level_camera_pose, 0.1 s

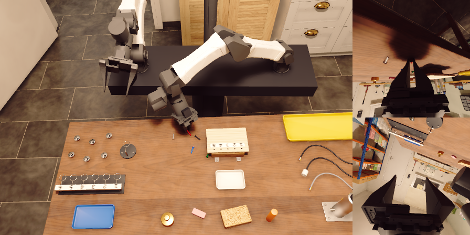R -268 788 638, -15 31 -94, 96 26 -7, 75. L -31 994 596, 33 82 -47, 83 -1 56, 9. Camera 1008, -6 83 55, 100 7 0
R433697409485531406596526493075 L492749399533582453583499556009

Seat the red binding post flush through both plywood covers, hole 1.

L493748400532583455582499557000
